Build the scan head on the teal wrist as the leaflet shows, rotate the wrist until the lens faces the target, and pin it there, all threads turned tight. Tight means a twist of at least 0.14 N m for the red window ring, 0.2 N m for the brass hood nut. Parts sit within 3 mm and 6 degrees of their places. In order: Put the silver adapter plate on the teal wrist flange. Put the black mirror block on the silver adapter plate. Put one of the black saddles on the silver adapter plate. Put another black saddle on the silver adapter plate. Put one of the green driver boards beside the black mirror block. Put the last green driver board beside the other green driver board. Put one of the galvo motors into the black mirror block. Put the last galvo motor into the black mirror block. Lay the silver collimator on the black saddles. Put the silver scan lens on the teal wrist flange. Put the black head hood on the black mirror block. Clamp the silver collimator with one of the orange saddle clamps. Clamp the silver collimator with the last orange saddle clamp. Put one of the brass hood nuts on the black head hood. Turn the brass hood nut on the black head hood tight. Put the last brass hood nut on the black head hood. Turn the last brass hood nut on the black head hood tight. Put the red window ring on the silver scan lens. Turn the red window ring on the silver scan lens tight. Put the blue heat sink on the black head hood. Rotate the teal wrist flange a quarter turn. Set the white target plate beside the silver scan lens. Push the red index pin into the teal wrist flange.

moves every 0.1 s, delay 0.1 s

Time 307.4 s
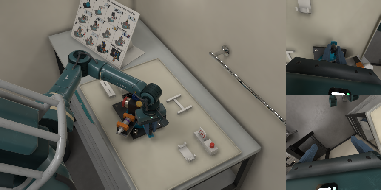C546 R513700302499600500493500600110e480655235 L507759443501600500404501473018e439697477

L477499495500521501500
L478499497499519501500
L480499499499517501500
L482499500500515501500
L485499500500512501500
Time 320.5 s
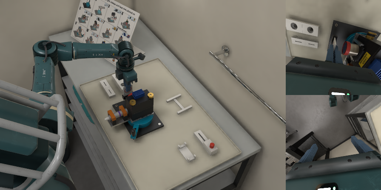C546 R513700301500600500493500600110e480656235 L484751495501600500548500412003e412686476

L502500500
hold
L501499501
hold
hold
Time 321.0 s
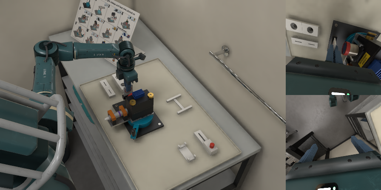C546 R513700301500600500493500600110e479656235 L484751496500600500548500412003e412687477

L501500501
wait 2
L500502500
L500504500
L500505500
L500504500
L500504500
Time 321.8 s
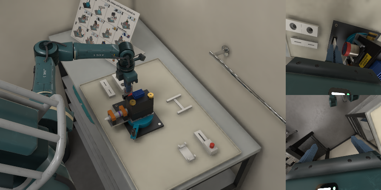C546 R513700301500600500493500600110e479656235 L484753496501600500548500412003e412687477

L500504500
L500504500
L500504500
hold
hold
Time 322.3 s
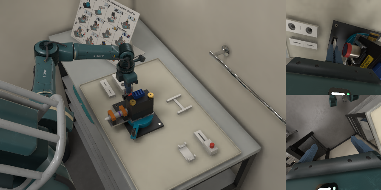C546 R513700301500600500493500600110e480655235 L484754496501600500548500412003e412687477

L500502500
L500501500500500500515
L500500500
hold
hold
hold
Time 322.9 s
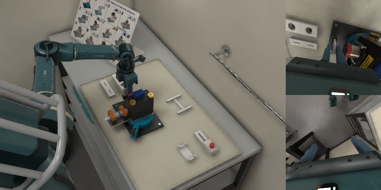C546 R513700301500600500493500600110e480656235 L484754496501600500548500412018e412687477

L500498500
L500495500
L500487500
L500479500500501500500
L503465498499503501500
L508454494499507501500
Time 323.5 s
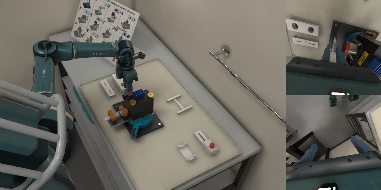C546 R513700301500600500493500600110e479656235 L484746495501600500547500412018e412686476

L517453486499515502500
L527461479499522503518
L535476473499527504500
L539490470500530505500
L540501469500531505500
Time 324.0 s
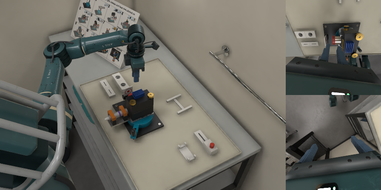C546 R513700301500600500493500600110e480656235 L497727485496600499512500401032e430691478

L539507470500531505500
L537510472501532504500e544508492
L536511473502532504500e542506489
L536511473502532504500e540505487
L536512473502532504500e539501485
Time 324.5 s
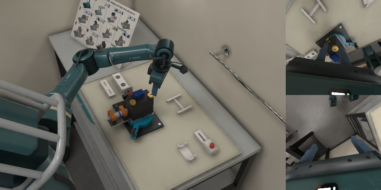C546 R513700302500600500493500600110e480655235 L516730471489599506459500409036e450695474

L537511474503533503500e535498484
L537510474504533502500
L537511474504532502500
L538511474504532502500
L538511473504532501500
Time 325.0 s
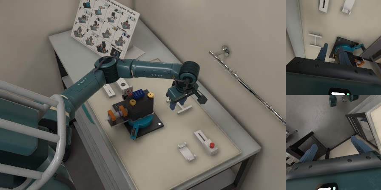C546 R513700301500600500493500600110e479656235 L538736455490597521411501455036e474696462

L539512473504531501500
L540514473504530500500
L541516472504529499500
L539520472504527499500
L535524474504524499500
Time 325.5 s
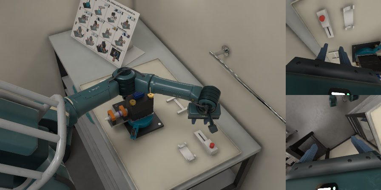C546 R513700301500600500493500600110e479656235 L560744440504595530401501511036e489698447

L527527481503519499500
L518527488501513499500
L509522494500506499500
L503515498500502499500
L500508499
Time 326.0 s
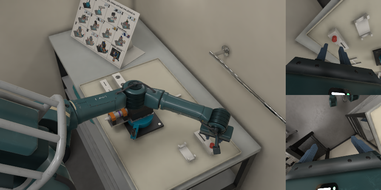C546 R513700301500600500493500600110e480656235 L571757432513594532407500536036e493703439

L500502500
hold
hold
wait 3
L499504499
L498509499
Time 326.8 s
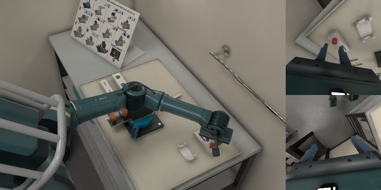C546 R513700301500600500493500600110e479656235 L571758432514594532407501536036e493703439

L498514499
L499516499
L499512499500500501500
L500507500
hold
